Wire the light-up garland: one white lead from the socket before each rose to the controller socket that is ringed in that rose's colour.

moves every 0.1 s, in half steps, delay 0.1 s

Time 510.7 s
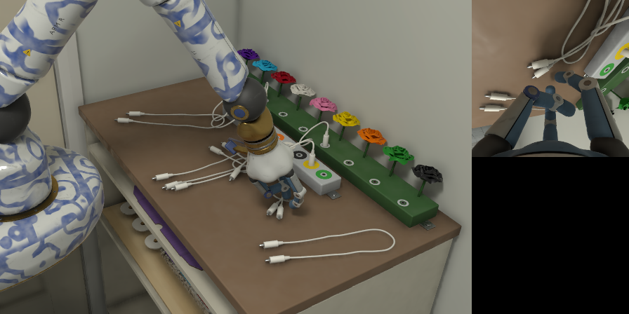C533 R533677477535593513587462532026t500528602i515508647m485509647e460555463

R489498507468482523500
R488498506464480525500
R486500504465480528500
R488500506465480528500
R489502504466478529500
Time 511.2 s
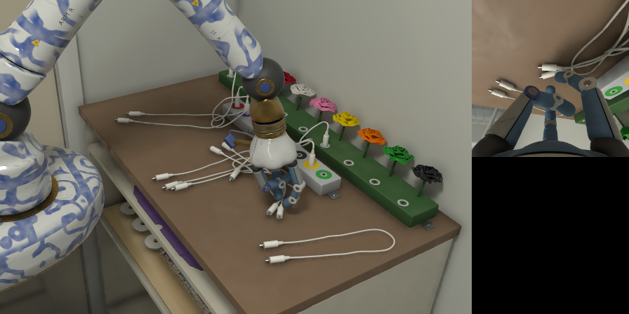C533 R530677478515599493585491552026t500528602i515508647m485509647e461559481

R488504506468478530500
R488508506471480533500
R489510504471482533500
R492512504480486525500
R493512502489492514500
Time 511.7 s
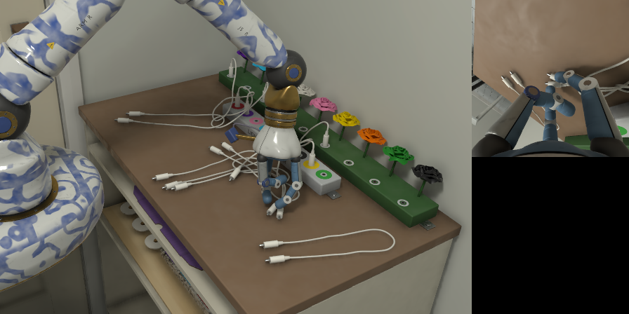C533 R526678478491594467571529564026t500528602i515508647m485509647e467569492

R493512502495496506500
R493510505
R492508507
R491506505
R491508505
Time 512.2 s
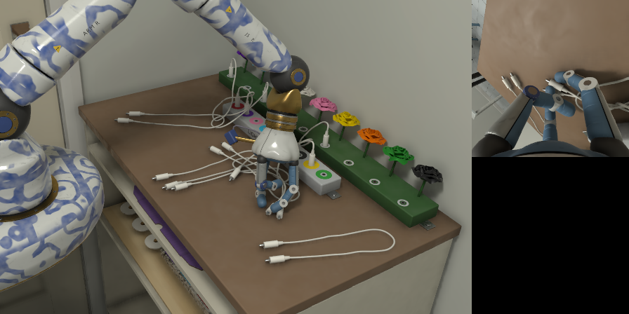C533 R524681479487591461566537565026t500528602i515508647m485508647e469573495

R489508504m501502500
R487508507i500501500m503503500
R485506509i502502501m506505500
R484506510i503503501m508506500
R485506509i505504502m509508500
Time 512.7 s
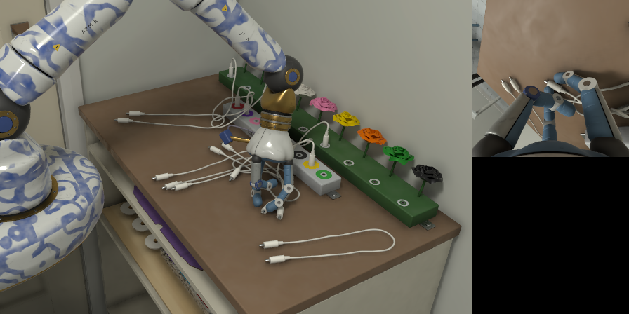C533 R522681480487591461566537565025t500528602i513508646m484507646e468572496

R485506509i507504503m507509501
R485504509i508504504m505510502
R492494507i510504505m501506502
R499484507i511504505m497501501
R507476511i510504504m494494499
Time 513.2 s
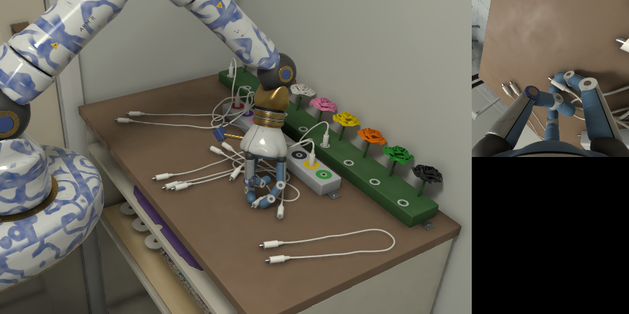C533 R519681482487591461566537565027t500528602i516509647m490515648e466570497

R511472514i502501500m495493498
R508480512i494497497m498496499
Ri492497496
Ri494497497
hold
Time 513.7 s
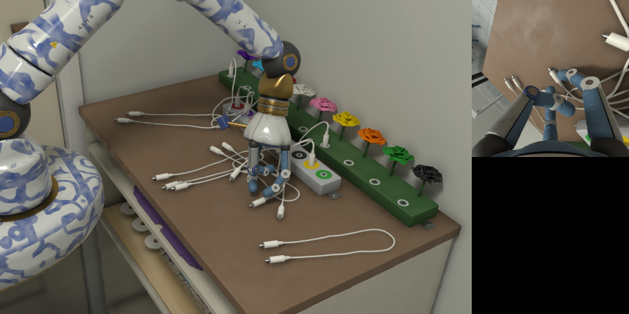C533 R520676485487591461566537565029t500528602i519510648m485509647e465569497

Ri498499500
hold
Ri499500500
hold
R507494501499506507500
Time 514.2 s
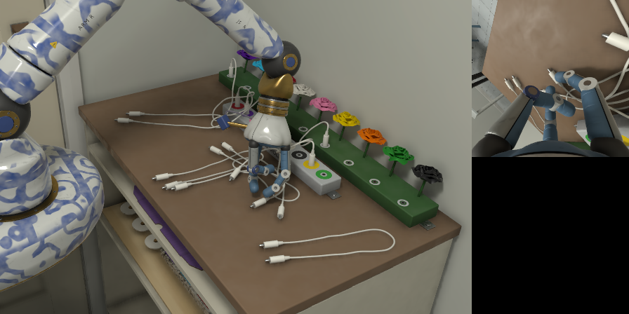C533 R520676485487591461566537565026t500528602i515508647m485509647e465570497

R517486504499516517500
R529486508496528527500
R538492510493536538500
R535502508490536541500
R523516503492528532500
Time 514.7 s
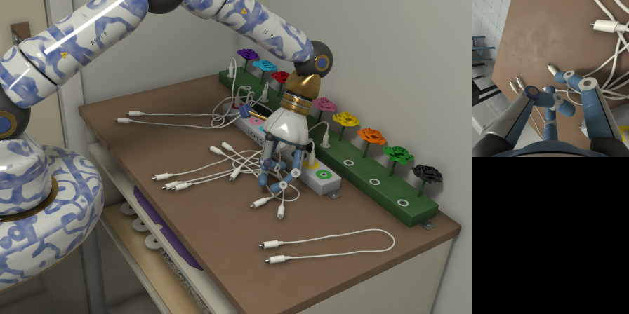C533 R525673487464586463568551552026t500528602i515509647m485509647e476583495

R508520499494518521500
R501514498
hold
hold
hold
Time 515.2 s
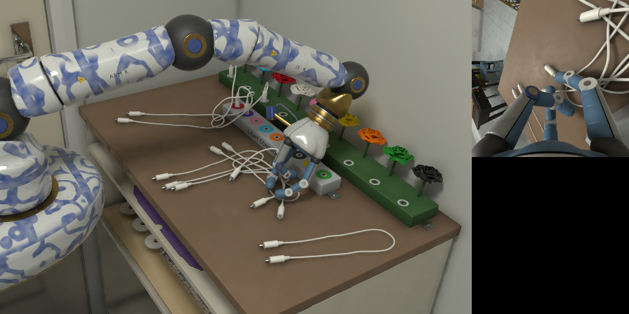C533 R528676487445577466565564540026t500528602i515509647m485509647e486603491

R491498492
R479498488502498501500
R473502486
R476508485500498500500
R486520491
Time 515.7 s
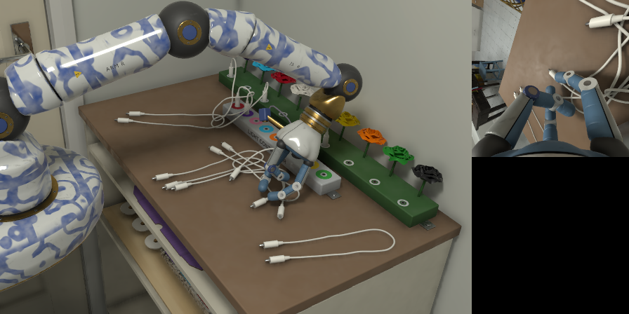C533 R524677485445576466565564541026t500528602i515509647m485509647e484598492

R496528499
R502528501
R503520500
R501512498
Rm498506501
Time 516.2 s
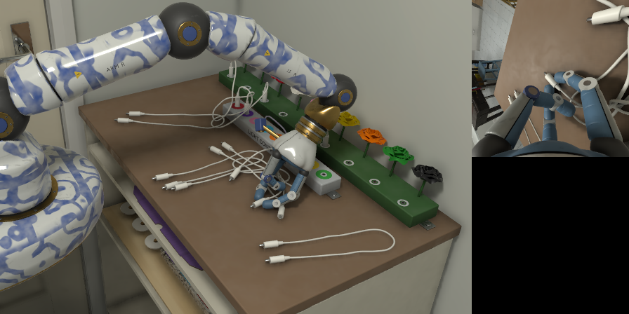C533 R523682484446577466565564541023t500528602i514507646m487505646e484599492

Ri501503501m496511502
Ri502505502m494515503
Ri502507502m492519504
Ri503508502m490522504
Ri503508502m489523504
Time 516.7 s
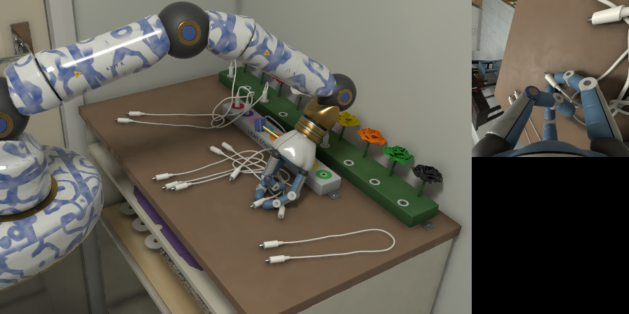C533 R522682484446577466565564541025t500528602i514508646m486509646e484598492

Ri503508503m489520505
Ri503508503m491517505
R502510501m492514505
Ri503507502m493511505
Rm493509505
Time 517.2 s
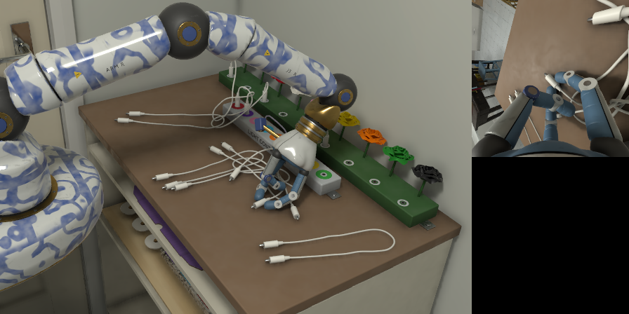C533 R523681484446577466565564541026t500528602i515509647m486510646e484599492

Ri503507502m493508505
hold
Ri486492495m513491495
Ri481489488m519488488
Ri484491490m517490489
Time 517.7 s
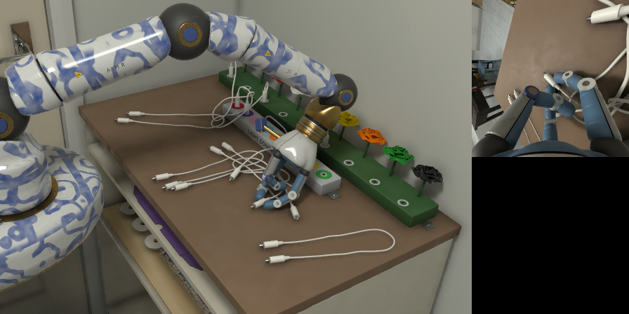C533 R523682484446577466565564541020t500528602i512505646m488505646e485599492

Ri486497492m516497491
Ri487500494
Rm515500493
hold
hold
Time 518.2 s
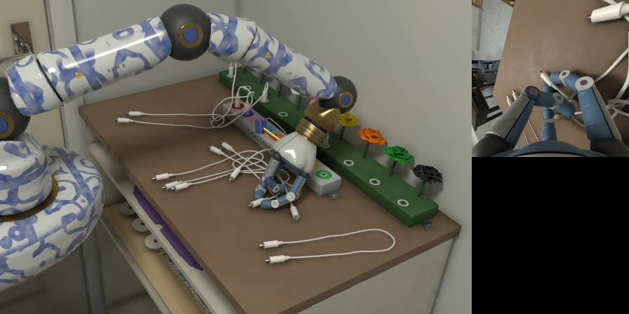C533 R523683484445577466565564541018t500528602i512501644m489501644e485599492

hold
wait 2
Rt500500499i483495490m517496490
Ri479494487m521495487
hold
Rt500500501i480496488m520496488
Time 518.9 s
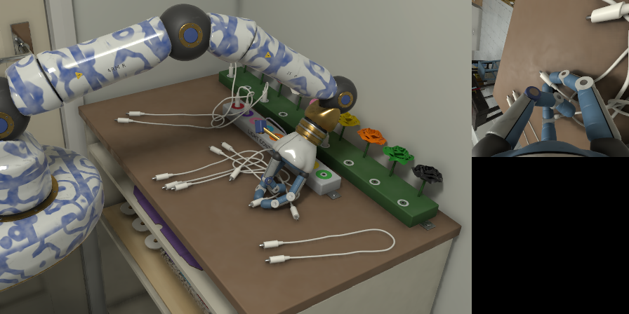C533 R523683484446577466565564541018t500528602i511501644m489500644e485599492

Rm520497488
hold
hold
hold
hold
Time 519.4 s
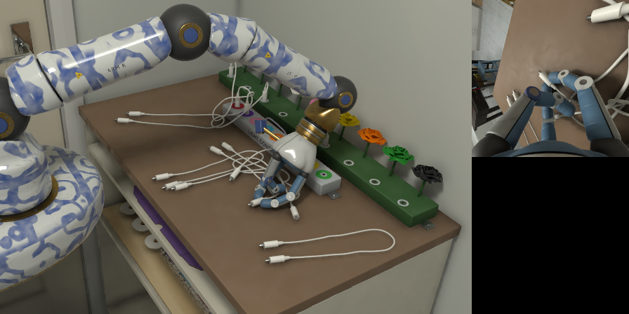C533 R523683484446577466565564541017t500528603i511499643m489498643e485599492

hold
R503476500501500498500
R507450501505500494500
R522426502514500480500
R539414503522498464500
R552422503529498451500
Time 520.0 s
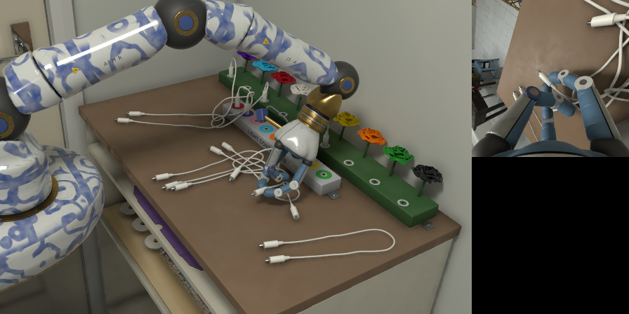C533 R524676484448579468567561543017t500528602i511499643m489498643e482591491

R557438505534498445500
R562454506535500444500e446412464
R565466506537500442500e448424463
R565476506538498441500e454436455
R565482506538498441500e462448449
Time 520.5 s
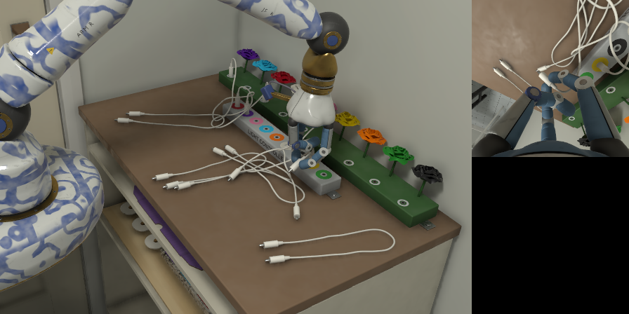C533 R542660487496600496584506554017t500528603i511499643m489498643e469566482

R565488509538498441500
R568492511538498441500
R566500510534498445500
R561506511529500451500
R561516513528500456500
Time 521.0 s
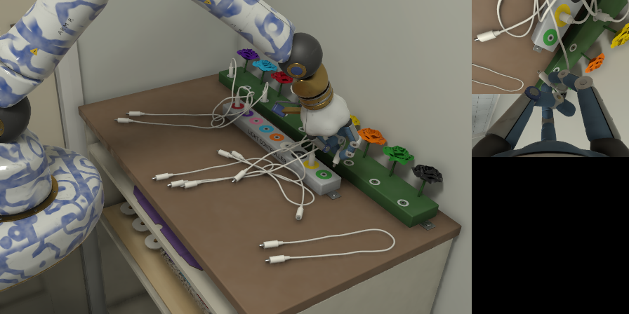C533 R559656489541588524573453549017t500528602i511499643m490498643e464558466

R566530517526498459500
R570532518525498463500
R561526516520500472500
R544524512512502482500
R522518510
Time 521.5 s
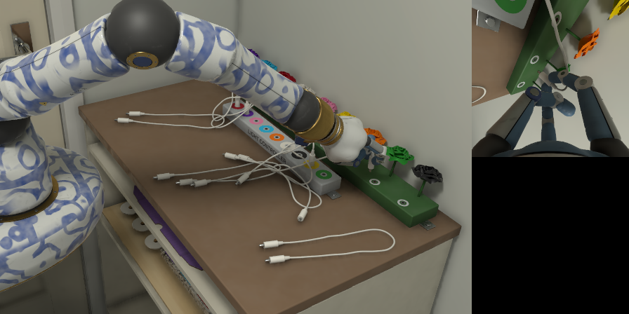C533 R577663494569561540550421536017t500528603i511499643m490498643e476579433

R509510505
hold
hold
hold
hold
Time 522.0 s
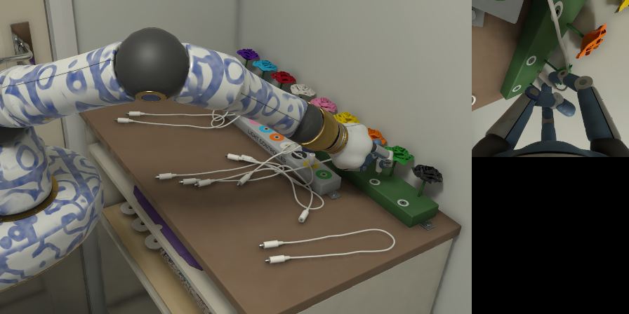C533 R580665495571557541547418534017t500528602i511499643m490498643e479586429

hold
R500498503
hold
hold
R500500500
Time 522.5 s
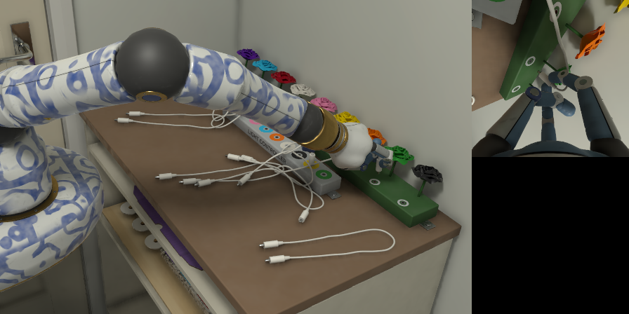C533 R580665496571557541547418534017t500528603i511499643m490498643e479586430

hold
R500502500502498501500
R499508502504498501500
R500514500506498502500
R500518500504498501500
R498520499503498500500
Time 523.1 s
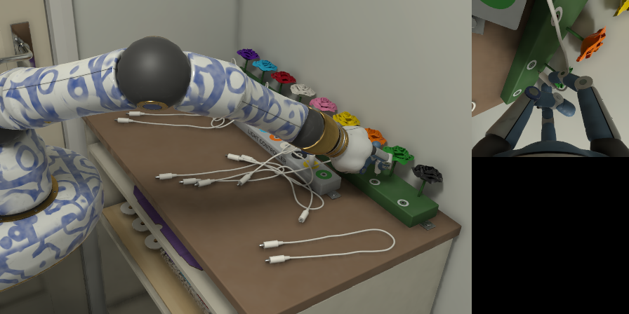C533 R580667496570557544547418532017t500528602i511499643m490498643e480588428

R498520499
R500516500
R500512500
R498510499
R497512497
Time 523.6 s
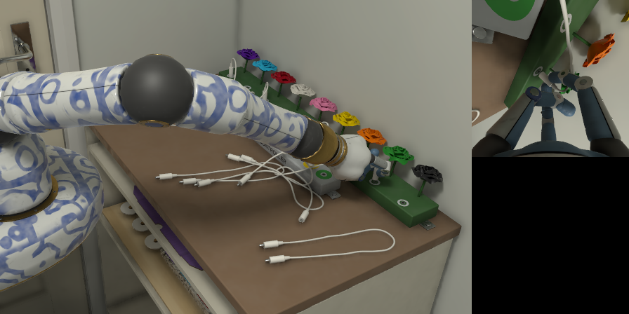C533 R579671496570556545546417532017t500528602i511499643m490498643e481593425

R498514499
R498516499
R500518497
R500520497
R500522500
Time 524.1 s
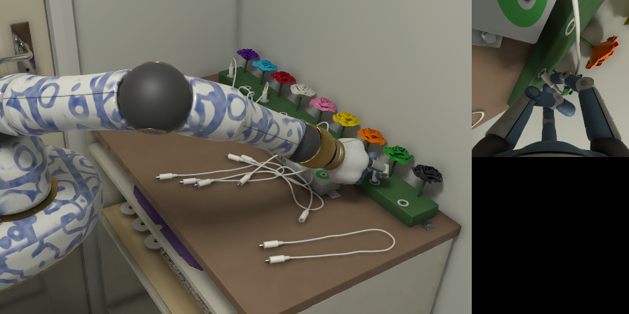C533 R579672495570556545546417532017t500528602i511502643m489501643e481595424

R500524500
R500524500
R502522501
hold
hold
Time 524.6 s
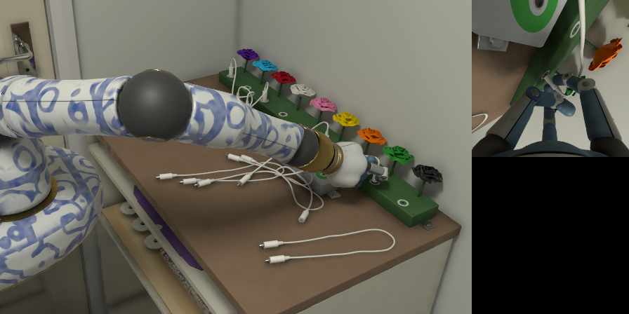C533 R578674495570555545546417531019t500528602i510507644m489503644e481597422

Rt500500499i509505499m491505499
hold
Rt500500501i509505498m491506498
Rt500500501i507504500m494504501
Ri500499503m500501503
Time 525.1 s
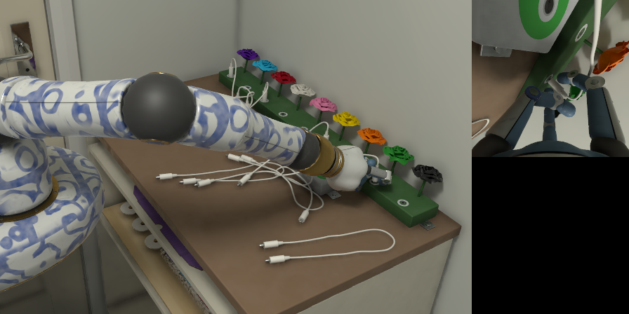C533 R579676495570556545547417532031t500529602i518512642m481508642e481599423

Ri496497503m504500503
Ri495496503m505499503
hold
hold
hold
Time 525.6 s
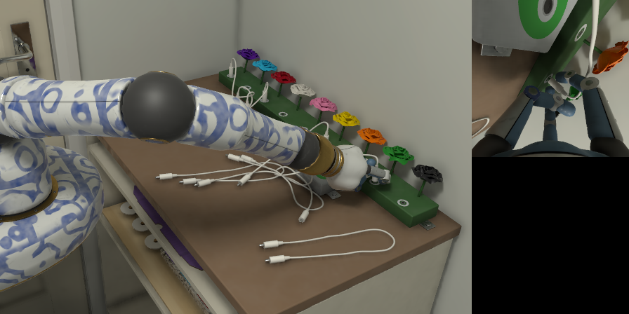C533 R579676495570556545547417532027t500529603i515509646m484508646e481598423

Rm501500500
hold
hold
R498500499
hold
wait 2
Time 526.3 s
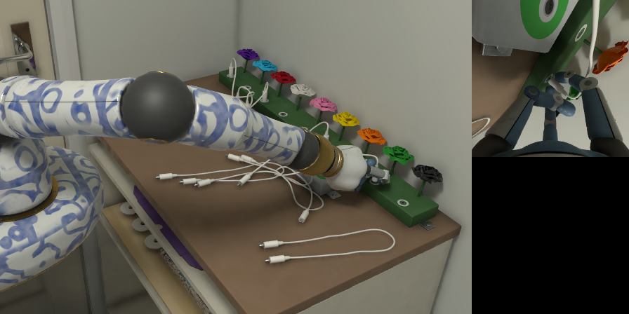C533 R578676495570556545547417532026t500529603i515509646m485508646e481598423

hold
R498482499
R497468497
R497466497
R497474497
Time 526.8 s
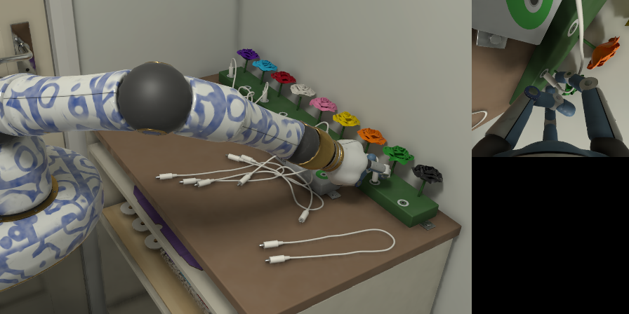C533 R578672495570556545546417532026t500529603i515509646m485508646e480595423

hold
R500494500
hold
hold
hold
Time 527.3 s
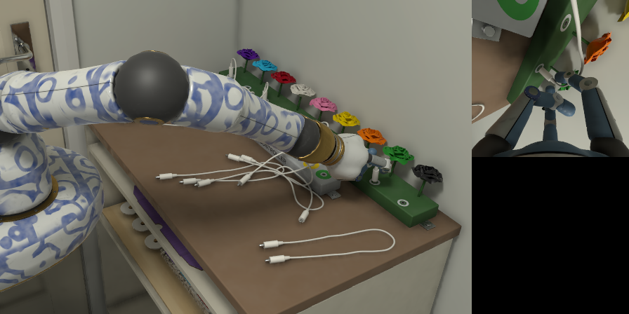C533 R578670495570556545547417532026t500528603i515508646m485508646e479592424

R496500502
R493500502
R494498501
hold
hold
hold
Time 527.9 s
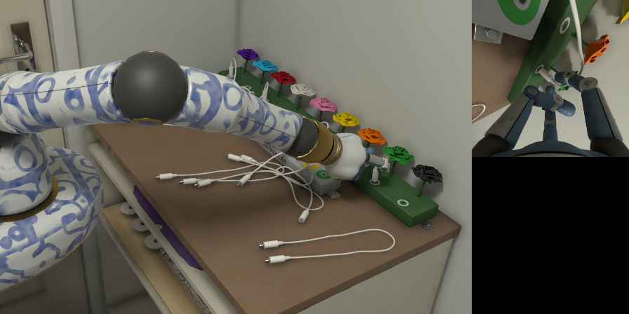C533 R577669495570556545547417532026t500529603i515508646m485508646e479591424

Ri491495499m510495499
Ri481489488m519489488
Ri481489488m519489488
Ri482490486m518490486
Ri481493486m519493486
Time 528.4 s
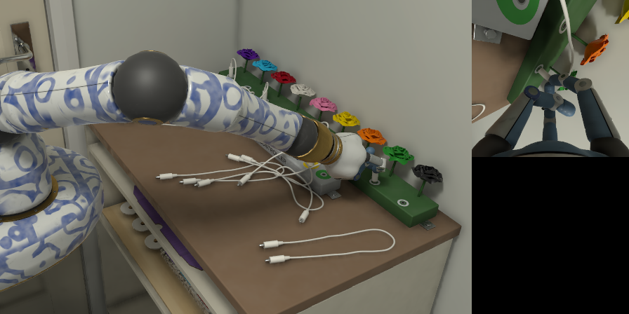C533 R577669495570556545546417532013t500529603i507502643m493502643e479591424

Ri480495486m520494486
hold
Rt500500498
Rt500500499
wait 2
R501504498
R503506500
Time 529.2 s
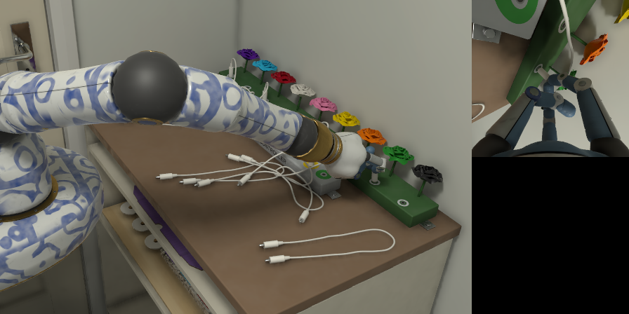C533 R577669495570556545546417532013t500529602i507500642m493500643e479591423

R503510500
R503514500
R503516500
R503518500
R503522500t500500499
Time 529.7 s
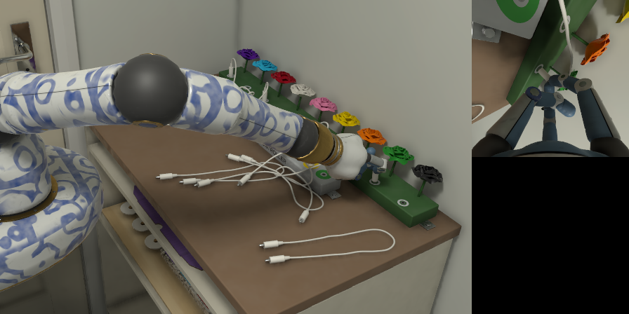C533 R578669495570556545546417531012t500528602i507503643m493502643e479593423

R502524501i481492486
R502526501
R502526501t500500501
R502520501
hold
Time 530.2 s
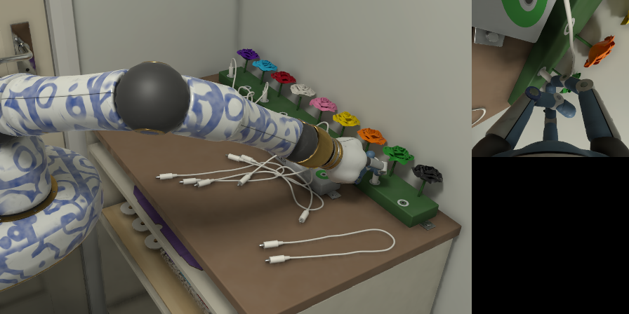C533 R578671495570555545546417531015t500528601i507505643m493505643e480595423

hold
Rt500500501i509505499m491505499
hold
Rt500500499i510504498m490504498
Ri510504498m489504498
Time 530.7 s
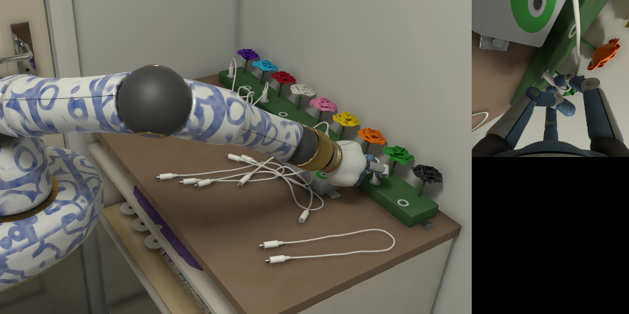C533 R578673495570556545546417531022t500528603i511509642m489509642e480596423

Ri504501502m496501502
Ri499498504m502499504
R500500500t500500501i494496503m506496503
Ri497498503m504498503
Rm502499502
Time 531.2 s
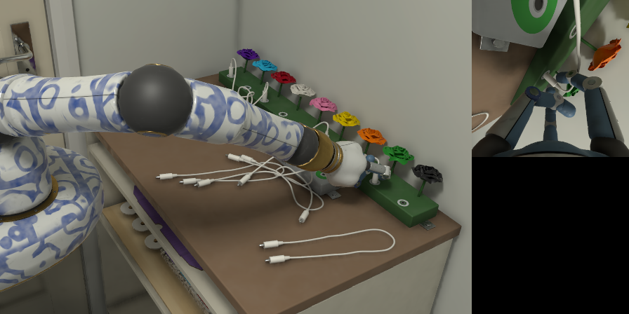C533 R578674495570556545547417532029t500529601i516510644m483510645e480596423

Ri500500502
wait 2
R495492496
R488482493
R483474489
R482470488497498500500
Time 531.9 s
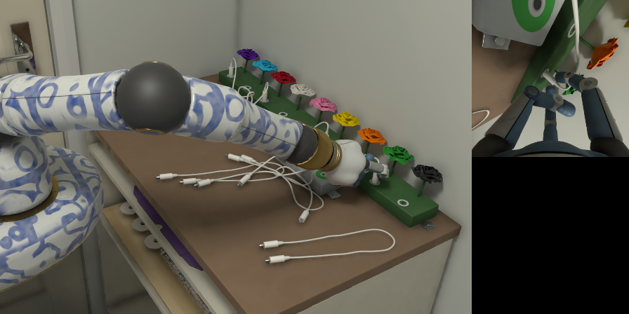C533 R577672494570556545547417532026t500529602i515509647m485509647e479594422

R477464487492498504500
R473460489484498510500
R469468493473496517500
R473476496466496519500
R477474497464496519500
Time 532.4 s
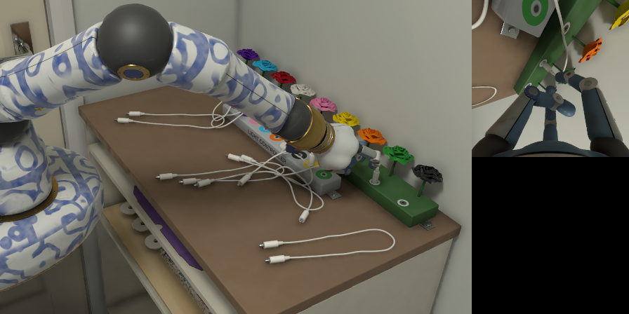C533 R570664491565565540551424541026t500529602i515509647m485509647e473575433

R478474495458494523500
R477478497452492528500e466470678
R476482498448492532500
R474490494443492536500
R474496497439490541500
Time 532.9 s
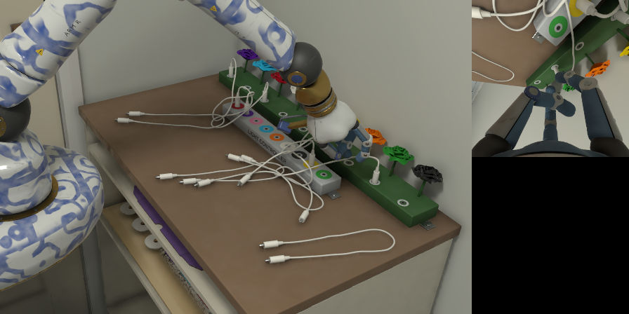C533 R563660490546588516560457567026t500528602i515509647m485509647e466561475

R474500500439488543500
R476504498441488545500
R476508498444488544500
R474516497445488548500
R473524496448486551500
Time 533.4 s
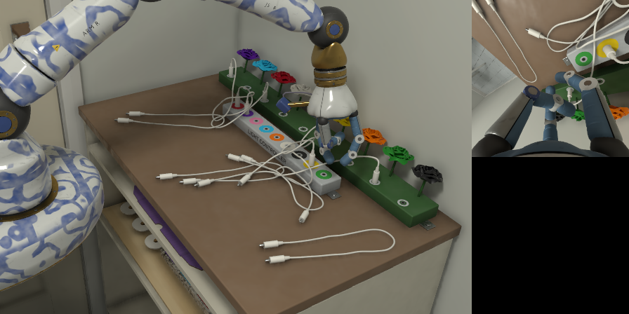C533 R556660488510595472556518581026t500529602i515509647m485509647e472576495

R473538489450488552500
R470556480454490550500
R470568476460492543500
R478562477476496527500
R485546483490498512500
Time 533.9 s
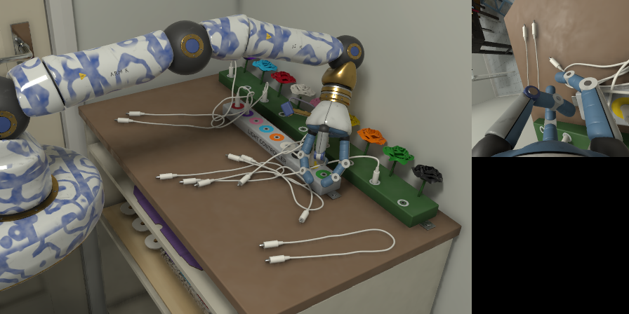C533 R548670484478574436529567568026t500529602i515509647m485509647e485613498

R492524491
R497508497499500502500
hold
hold
hold
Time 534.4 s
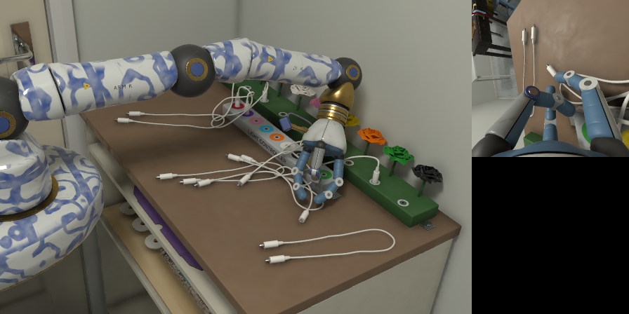C533 R546676481474569433524572565026t500529602i515509647m485509647e486620497

R496498489500504500500
R492498478500508500500
R490502471500510500500
R490508474501508498500
R494520485500506500500
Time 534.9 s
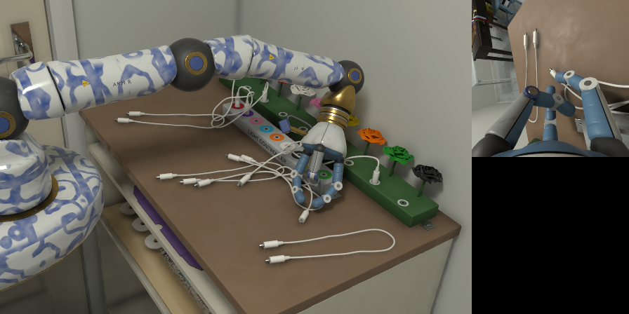C533 R544676477471569434528572564026t500528602i515509647m485509647e486616496

R500528497
R502528501
R500520500
R500510500
hold
